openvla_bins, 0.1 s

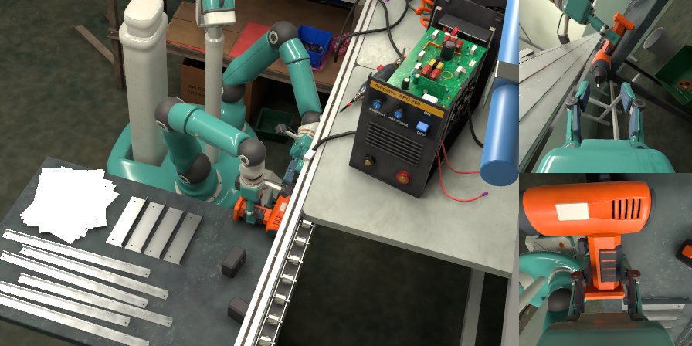R -16 107 2087, 1 69 73, -32 69 -65, 42. L 101 3 2206, -29 70 -65, -51 46 72, 52. Camera 2342, 6 -67 -74

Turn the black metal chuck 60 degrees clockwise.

126 132 127 128 126 126 84 128 129 127 129 127 128 137
